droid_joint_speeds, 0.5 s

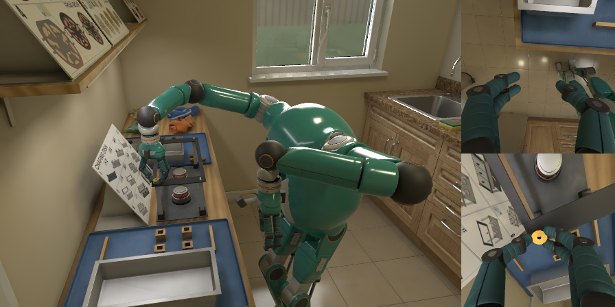R joints 114 44 -91 70 -69 86 84, 559 -108 184, 0 0 -100, -81 58 0, 14, tips 0 -16 145, 12 16 146, -12 14 146. L joints 86 98 -59 122 -72 94 -58, 360 342 200, 1 1 -100, -25 -97 -1, 57, tips 0 38 145, 12 -37 147, -12 -37 147. Torso joints 471. Base. Camera 722 940 775, -36 -83 -43, -91 41 -1

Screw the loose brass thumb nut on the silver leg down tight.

[0.06, 0.01, -0.13, 0.03, 0.09, -0.08, 1.35, 1.00, 0.000, -0.015, 0.011, 0.000, 0.012, 0.008, 0.000, 0.013, 0.007, -0.01, 0.00, 0.00, 0.00, 0.00, 0.00, 0.00, 0.54, 0.000, 0.000, 0.000, 0.000, 0.000, 0.000, 0.000, 0.000, 0.000, 0.001, 0.000, 0.000, 0.000]
